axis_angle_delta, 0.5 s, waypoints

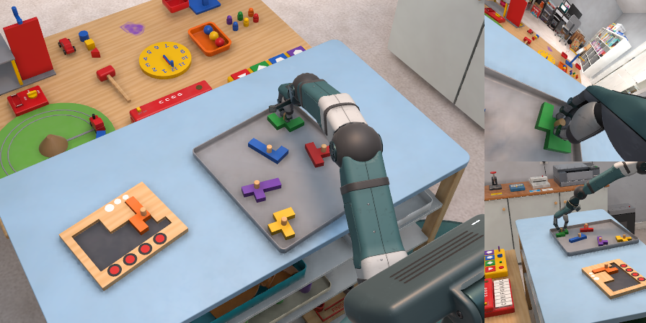R 659 -386 37, 0 -2 -100, 82 -58 1, 9, tips 15 33 125, 25 58 126, 7 57 126. Base. Camera -84 586 1277, 44 -47 -77, -73 -69 0

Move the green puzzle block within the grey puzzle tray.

position: 0.0 0.0 0.0; gripper: 0.0; thumb: 0.0 0.8 -0.2; index: -0.1 -0.6 -0.2; middle: 0.0 -0.3 -0.2
base: 0.0 0.0 0.0
